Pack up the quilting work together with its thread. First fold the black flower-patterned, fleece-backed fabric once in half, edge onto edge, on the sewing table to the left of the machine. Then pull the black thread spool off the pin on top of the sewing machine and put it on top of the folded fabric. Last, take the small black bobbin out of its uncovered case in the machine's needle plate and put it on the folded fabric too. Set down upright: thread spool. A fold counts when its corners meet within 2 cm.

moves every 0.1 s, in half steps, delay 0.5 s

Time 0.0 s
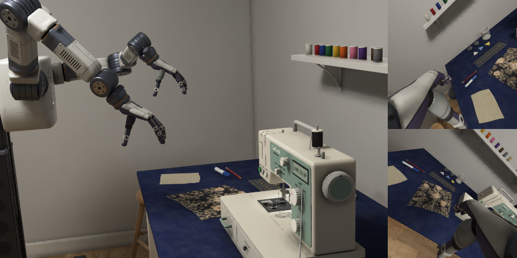C511 R458587633500600500598500518096t515488623i521606624m504606625r487607622l472604602e376481624 L476562738500600500402500482096t515512623i521394624m504394625r487393622l472396602e419536807

hold
Rm500498500
Ri498500500m500481499r500489501l500498501
Ri496500500m500456485r500458494l502476507
Ri495500500m502445462r502437467l506446496
Rm502459456r503450447l507439468
Ri498500500m502483469r502477457l505462455
Rl501489465
Rm500499494l500500486
Rm500500496r500500498l500501494
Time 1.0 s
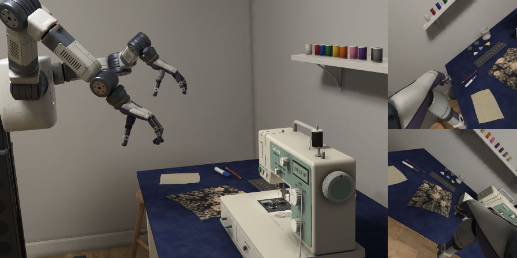C511 R458587633500600500598500518086t515488623i518605624m504572617r487577620l473589608e376481624 L476562738500600500402500482096t515512623i521394624m504394625r487393622l472396602e419536807

Rm500500497r500500498 B500498500
Rr500500498 B500491500
Rr500500498 B500483500
B500474500
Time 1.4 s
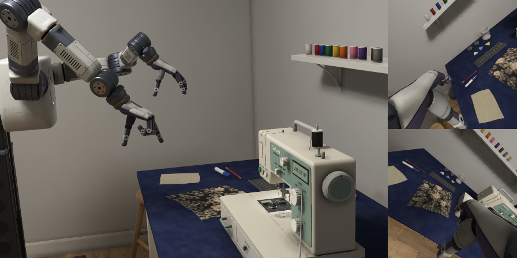C511 R458587633500600500598500518072t515488623i516605624m506544578r490539571l478538564e376481624 L476562738500600500402500482096t515512623i521394624m504394625r487393622l472396602e419536807

Rr500500498 B500466500
Rr500501499 B500458500
Rr500501499 B500452500
B500445500
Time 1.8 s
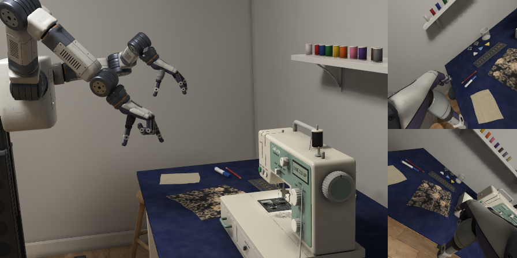C511 R458586632500600500598500518072t515488623i515605624m506544575r490539568l478539560e377481623 L477562736500600499402500482096t515512623i521394624m504394625r487393622l472396602e420536806

B500441500
B500437501
B500433501
B500431500
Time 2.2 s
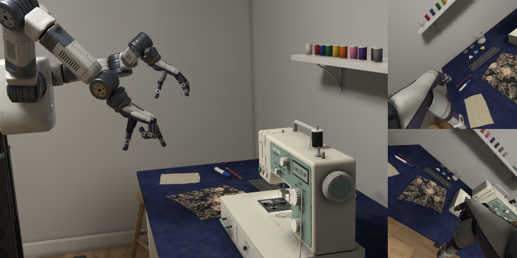C511 R461586616500600500598500518072t515488623i515605624m506544575r490540567l478539560e379481609 L480562720500600500402500482096t515512623i521394624m504394625r487393622l472396602e422536792

B500430500
B500431500
B500432500
B500434500
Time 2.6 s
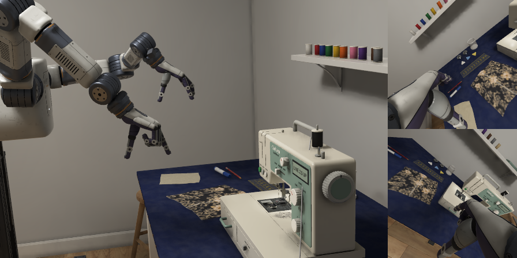C511 R466586590500600500598500518072t515488623i515605624m506544575r490540566l478539560e384481584 L484562694500600500402500482096t515512623i521394624m504394625r487393622l472396602e427536767

B500437500
B500442500
B500446500
B500453500
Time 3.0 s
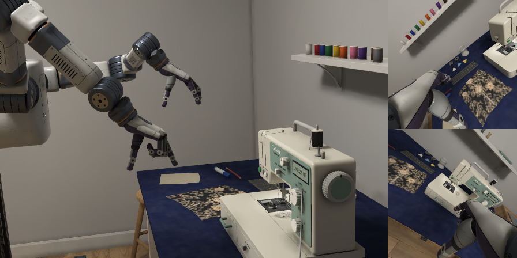C511 R472587559500600500598500518072t515488623i515605624m506544575r490540566l478539560e389481554 L490562664500600500402500482096t515512623i521394624m504394625r487393622l472396602e432536737

B500460500
B500467501
B500475501
B500484500
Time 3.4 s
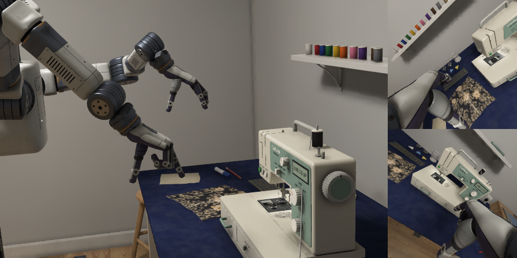C511 R477587533500600500598500518072t515488623i515605624m506544575r490540566l478539560e394481526 L495562637500600500402500482096t515512623i521394624m504394625r487393622l472396602e437536710

B500492499
hold
hold
hold
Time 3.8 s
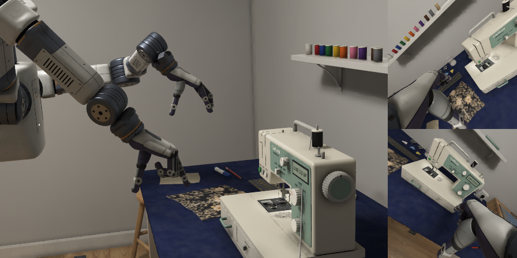C511 R480587517500600500598500518072t515488623i515605624m506544575r490540566l478539560e397481508 L498562621500600500402500482096t515512623i521394624m504394625r487393622l472396602e440536692

hold
hold
hold
R504496499501502498500
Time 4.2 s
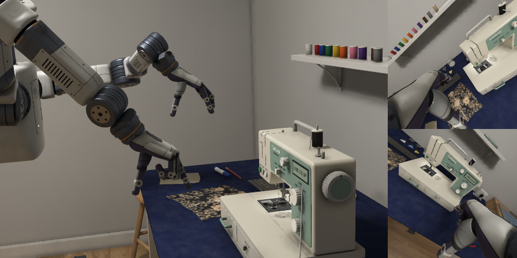C511 R480587514500600500598500518072t515488623i515605624m506544575r490540566l478539560e398481504 L498562618500600500402500482096t515512623i521394624m504394625r487393622l472396602e441536687

R513490496504506491500
R526482491508510483500
R537474484512514476500
R545466477516518469500
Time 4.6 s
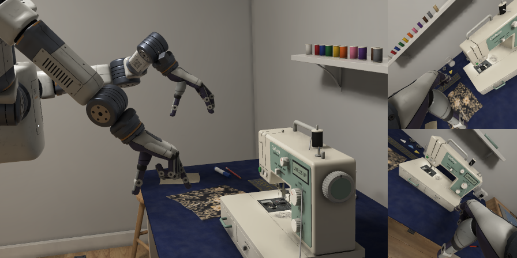C511 R480587514500600500598500518072t515488623i515605624m506544575r490540566l478539560e398481504 L498562618500600500402500482096t515512623i521394624m504394625r487393622l472396602e441536688

R552458471519524464500
R556450464522530459500
R559448457526536458500e466572443
R559448450529540457500e469588440
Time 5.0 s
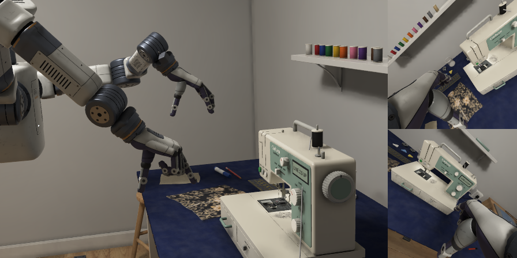C511 R484584513509600504599491513072t515488623i515605624m506544575r490540566l478539560e396483502 L498562618500600500402500482096t515512623i521394624m504394625r487393622l472396602e441536688

R556454447532542458500e481598445
R553460446533544462500e489604451
R551470453535546468500e501610458
R549480461538546473500e518614468
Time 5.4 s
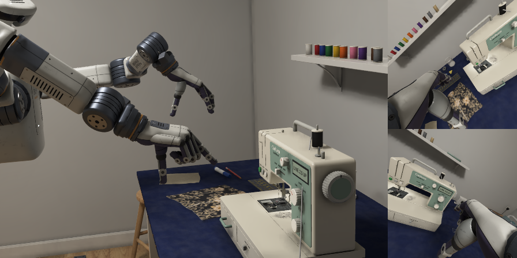C511 R497574506537592514593464491072t515488623i515606624m506544575r490540566l478539560e390492492 L498562618500600500402500482096t515512623i521394624m504394625r487393622l472396602e441536688

R548490478540542481500e538610481
R548500495539538489500e552602492
R548506516538534496500e563594503
R549506536535528501500e572586511
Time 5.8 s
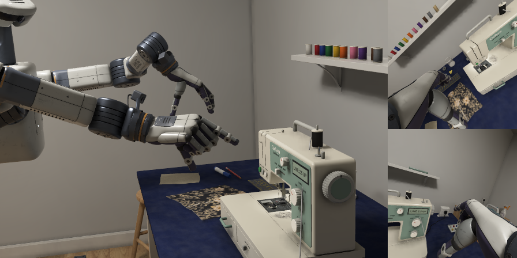C511 R509564495566573517571447453072t515488623i515606624m506544575r490540566l478539560e385512481 L498562618500600500402500482096t515512623i521394624m504394625r487393622l472396602e441536688

R546504554533520505500e579570522
R544498569530514510500e583550529
R538494579527508513500e580536534
R532488585522504513500e577526537
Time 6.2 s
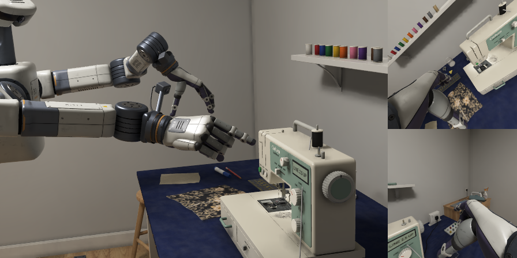C511 R520562491579560514546458422072t515488623i515606624m506544575r490540566l478539560e392534476 L498562618500600500402500482096t515512623i521394624m504394625r487393622l472396602e441536688

R522484581518502514500e568514537
R516480574512498513500e560508535
R512480565510496512500e550500532
R508484552507498509500e538498525
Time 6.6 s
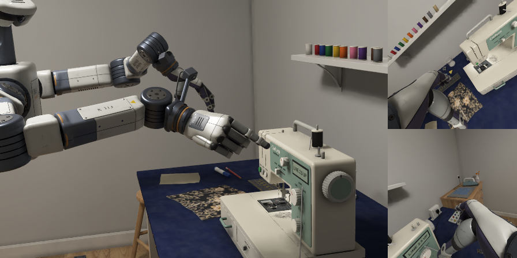C511 R530562504578560518536481408072t515488623i515606624m506544575r490540566l478539560e408549480 L498562618500600500402500482096t515512623i521394624m504394625r487393622l472396602e441536688

R504488538505498505500e528496519
R502494522503498503500e513498509
hold
hold
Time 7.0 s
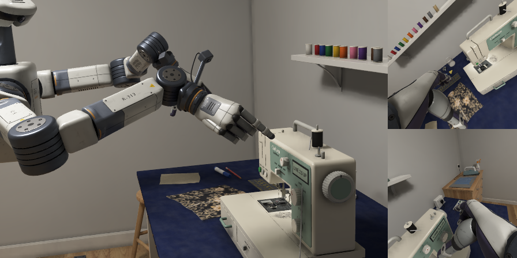C511 R534559521572565525537496407072t515488623i515606624m506544575r490540566l478539560e422553488 L498562618500600500402500482096t515512623i521394624m504394625r487393622l472396602e441536688

hold
R500500500t500501500 L500508508500504500500t500489501i500511501m500512500r500512500l500509504
Rt500505501i500496501 L500518521500510500500
Rt500505501 L500532537500518500500t500486501i500513500m500512500r500511500l500507503
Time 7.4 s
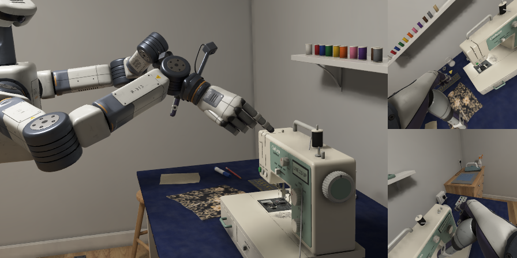C511 R535557528569567528538500407072t515488623i515606624m506544575r490540566l478539560e428553492 L498562618500600500402500482096t515512623i521394624m504394625r487393622l472396602e441536688

Rt500508501i500492501 L500546552500526500500t500488500i500511500m500512500r500512500l501507503
Rt500507501i500492501 L501556562500532500500t500488500i500512500m500512500r500512500l501514503
Rt500511500i500488500 L500560566500536500500t500488500i500512500m500512500r500512500
Rt500511500i500488500 L499562571498538501500t500497500i500501500m500501500r500506500l500507501
Rt500511500i500489500 L499566573498538501500t501484498i500508499m500504499r500506500l500504500e452540582
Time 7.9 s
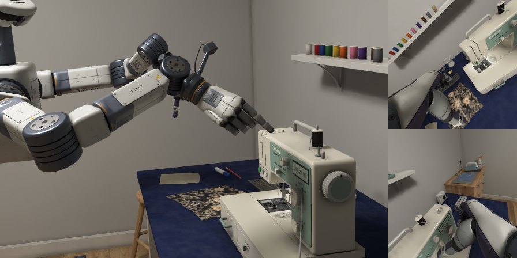C511 R535557528569567528538500407070t515490623i515604624m506544575r490540566l478539560e429553492 L498564620500600500401500485085t515503624i521404626m504403625r488403622l472403606e440538690

R507500502t500512500i500489500 L498568575500538500500t500498500i500504500m500505500r500504500l500504500
R518502503i500495500 L498566575500538500500t500498500m500505500l500503500
R538506508t500503500i500495500 L500566575499538498500t500497500i500502500m500501500
R553510512t500502500 L502568576499540498500t501482497i500509499m500503499
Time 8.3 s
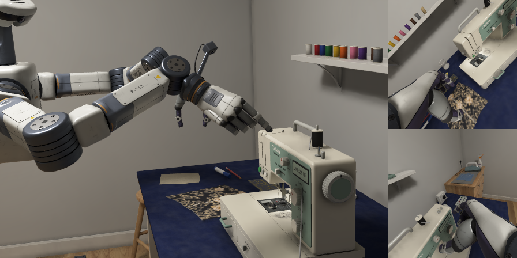C511 R535557528569567528538500407054t515499625i516593626m506544575r490540566l478539560e428553492 L498575632500600500400500508056t515489625i521418625m504417625r488417622l473416609e435547706

R562512514i500497500l501500499 L501566572500538500500t500501500i500499500m500501500
R564512513t501512498i501487498m500500497r500500498l501500498 L501562570500536500500i500497501
R553510512t500504499i500495499m500500499r500500499l500500499 L500562568500536500500i500495501
R540508508t499499500i499503500e524498527 L499564573500538500500i500499500
